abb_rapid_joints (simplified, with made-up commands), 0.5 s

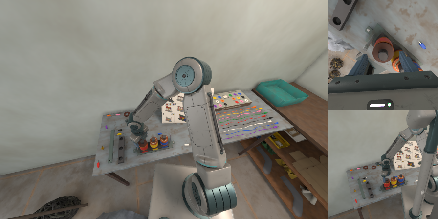R joints -18 39 44 123 -49 36 33, 306 337 138, 1 1 -100, 90 -44 0, 74. Torso joints 602. Base. Head 6 49. Camera 2 158 811, 66 7 -75, 10 -99 0
MoveAbsJ [-17.7,39.4,44.0,123.2,-48.9,35.9,33.3], v10, fine, tool0;
g_MoveTo 73.9;
Set_torso [601.8];
Set_base [0.0,0.0,0.0];
Set_head [5.8,48.7];

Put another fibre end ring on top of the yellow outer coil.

MoveAbsJ [-13.7,41.3,46.9,111.3,-44.1,43.3,22.2], v200, fine, tool0;
Set_base [-0.1,0.0,0.0];
Set_head [5.9,48.7];
